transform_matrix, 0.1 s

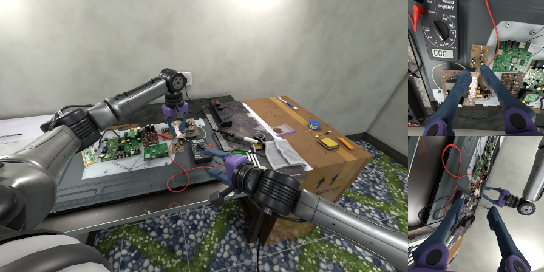R 435 210 159, 35 86 -38, 16 34 93, 50. L 559 437 110, 0 -1 -100, -91 42 0, 20. Camera 114 45 529, 68 41 -61, 52 -86 0
right matrix: -0.924 0.165 0.345 0.435 0.382 0.341 0.859 0.210 0.024 0.926 -0.378 0.159; gripper: 0.050
left matrix: -0.423 -0.906 -0.004 0.559 -0.906 0.423 -0.007 0.437 0.008 0.001 -1.000 0.110; gripper: 0.020

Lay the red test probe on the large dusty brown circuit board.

right matrix: -0.924 0.165 0.345 0.435 0.381 0.340 0.860 0.210 0.025 0.926 -0.377 0.158
left matrix: -0.285 -0.959 -0.008 0.558 -0.959 0.285 -0.001 0.461 0.003 0.008 -1.000 0.108
